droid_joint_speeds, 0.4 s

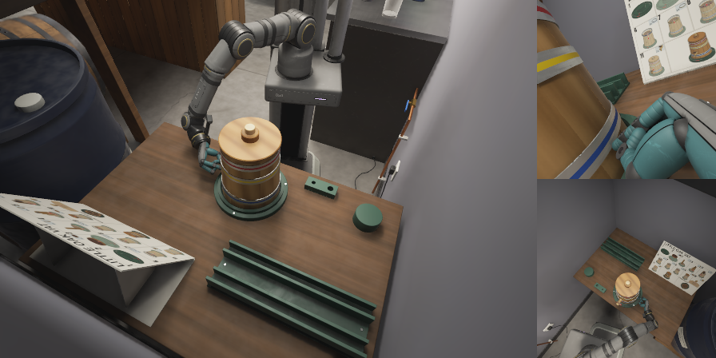R joints 41 75 -9 75 -83 -78 111, 515 -191 835, 29 90 -32, 95 -31 -1, 0, tips 18 37 67, 14 41 105, 5 37 62. Torso joints 576. Base. Camera 1113 24 1557, -62 -7 -78, -13 99 2

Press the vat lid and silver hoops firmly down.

[0.01, 0.04, 0.00, -0.04, 0.00, 0.00, 0.00, 1.00, 0.000, 0.000, 0.000, 0.000, 0.000, 0.000, 0.000, 0.000, 0.000, 0.000, 0.000, 0.000, 0.000]
